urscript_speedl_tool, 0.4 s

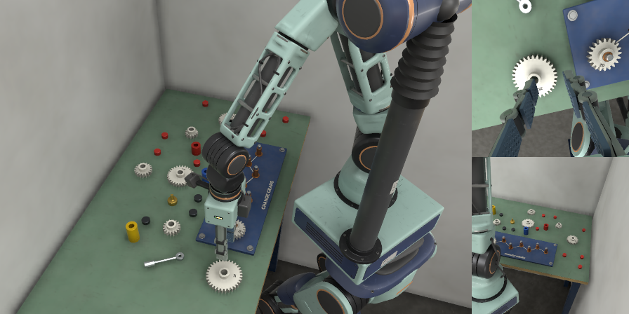R -9 902 641, 0 100 0, 28 0 96, 40. Camera 992, 1 70 71, 100 -2 0

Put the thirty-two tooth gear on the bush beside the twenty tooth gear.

speedl(in_tool([-0.006, -0.065, 0.024, 0.00, 0.00, 0.00]), a=5)
rq_move(181)
